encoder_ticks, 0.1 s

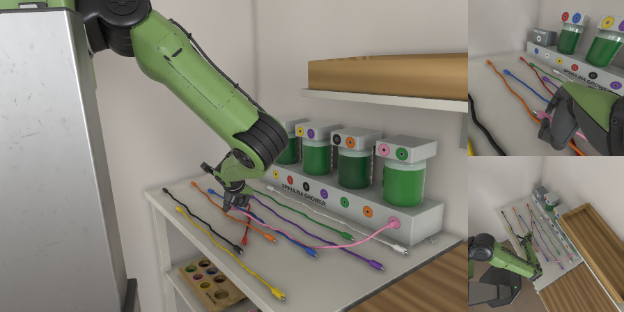R joints -34 40 103 -34 88, 334 -383 33, 27 26 -93, 68 -73 -1, 2, tips 18 34 106, 18 58 108, 6 44 65, -10 42 59. Torso joints 893. Base. Camera -677 -236 508, 95 -16 -28, -18 -98 -6
1664,2507,3218,1663,3049,2,18,34,106,18,58,108,6,44,65,-10,42,59,893,0,0,2048

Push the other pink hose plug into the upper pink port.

1626,2602,3248,1576,3112,0,19,46,100,20,46,101,6,45,63,-10,43,56,893,0,0,2048
